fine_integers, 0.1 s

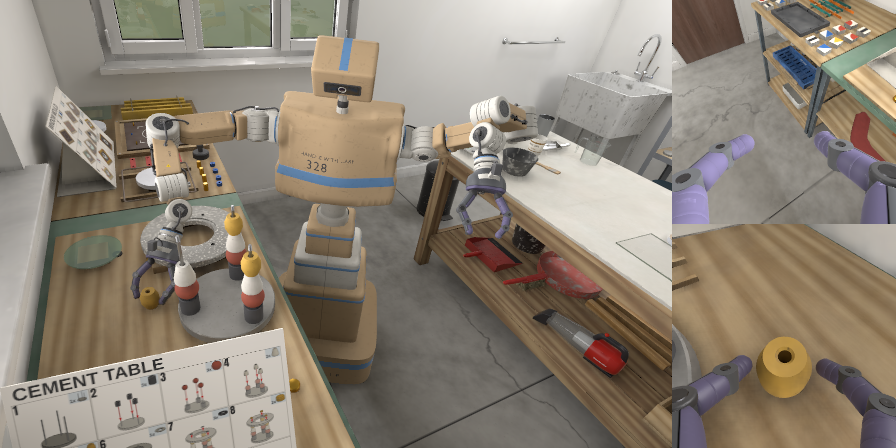R 585 -435 822, 76 -10 -64, -13 -99 0, 55, tips 0 -36 146, 0 36 146. L 510 374 1103, 77 -1 -64, -1 -100 0, 52, tips 0 34 146, 0 -34 147. Base. Camera 1288 48 1634, -81 -2 -59, -9 99 8
58475,-43450,82245,27888,-1891,13049,5493,0,-3582,14588,0,3571,14645,50980,37397,110343,28354,-115,13364,5164,0,3440,14591,0,-3384,14657,0,0,0

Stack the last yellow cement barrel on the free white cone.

58473,-43456,82245,27892,-1894,13046,4689,0,-3082,14588,0,3071,14645,50970,37377,110348,28352,-111,13359,5204,0,3514,14591,0,-3493,14661,-2,-2,6
